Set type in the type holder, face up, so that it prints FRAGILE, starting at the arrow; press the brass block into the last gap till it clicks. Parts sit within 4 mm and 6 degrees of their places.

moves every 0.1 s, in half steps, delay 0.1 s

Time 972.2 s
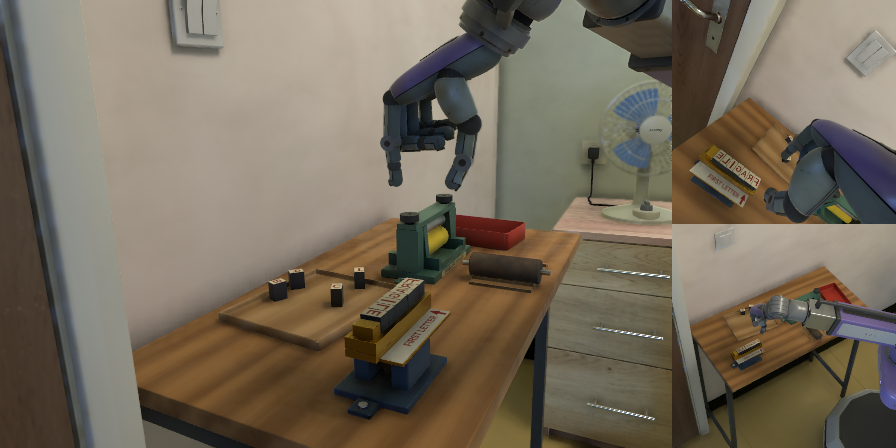C514 R520521384500600500414500551024t515518622i516577623m506536586r491532578l481532570e566479385

hold
hold
hold
hold
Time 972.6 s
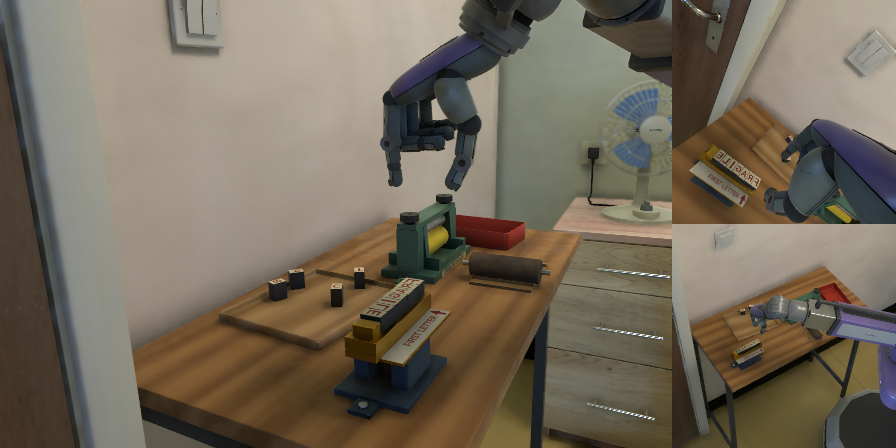C514 R519522384500600500414500551024t515518622i516577623m506536586r491532578l481532570e566479384

hold
hold
hold
hold
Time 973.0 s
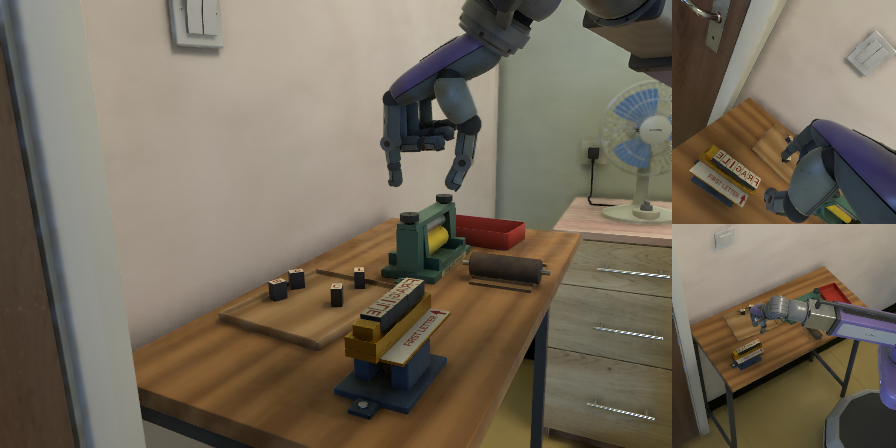C514 R519522384500600500414500551024t515518622i516577623m506536586r491532578l481532570e566479384

done
